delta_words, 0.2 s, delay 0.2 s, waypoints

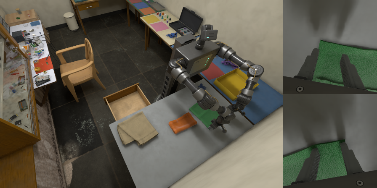R 684 1262 482, -6 99 9, -82 0 -58, 40. L 844 1212 599, -6 99 9, -82 0 -57, 40. Base. Camera 2038, 1 83 56, 100 -1 0

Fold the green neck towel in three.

R right 0 tipaway 0 L left 1 up 1 tipaway 0 B500500500
